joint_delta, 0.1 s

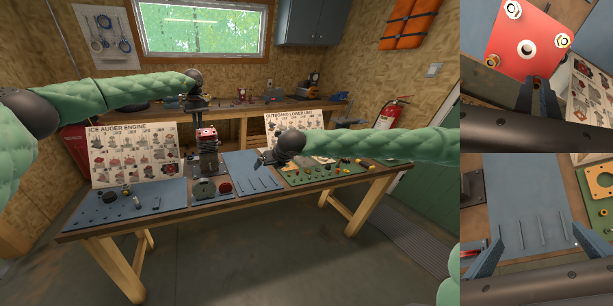R joints 114 73 -114 136 -119 70 -111, 647 -337 126, 57 0 -82, -1 -100 0, 106. L joints 105 14 -95 72 -76 94 73, 894 -64 249, -1 0 -100, -27 96 0, 12. Torso joints 524. Base. Camera 150 -28 518, 83 -22 -50, -26 -97 0

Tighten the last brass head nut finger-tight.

L489500519498483514222494 B500500500
